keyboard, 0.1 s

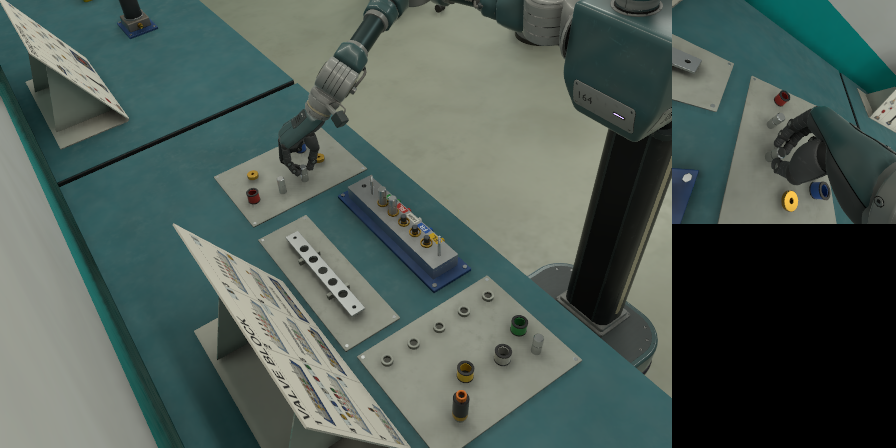R -171 890 1063, 0 100 0, -98 0 -22, 12, tips 15 30 124, 24 60 126, 6 56 125, -9 40 66, -21 39 59. Base. Camera 1733, -8 71 70, 99 11 0

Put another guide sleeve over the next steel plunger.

> r4 w1 x12 thumb 1 5 -1 index 0 -5 -1 middle 0 4 -1
